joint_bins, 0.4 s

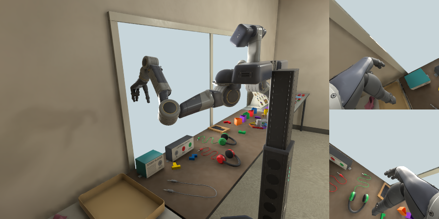R joints 93 74 -46 123 84 -101 20, 348 -361 1230, 0 0 -100, 100 0 0, 96, tips 15 -12 123, 21 106 124, 4 106 125, -13 107 122, -28 104 102. L joints 60 85 -44 87 65 -100 17, 522 377 1288, 0 0 -100, -100 -6 0, 95, tips 15 8 124, 23 -100 126, 6 -102 125, -10 -40 66, -21 -39 60. Torso joints 702. Base. Camera -293 1020 1489, 68 -69 -25, -72 -69 -7

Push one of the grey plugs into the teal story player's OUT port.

128 128 128 128 128 128 128 255 128 128 128 128 128 128 128 128 128 128 128 128 128 128 128 139 98 100 177 87 123 197 149 128 117 128 128 138 128 128 139 128 128 128 128 128 128 128 128 128 128 128
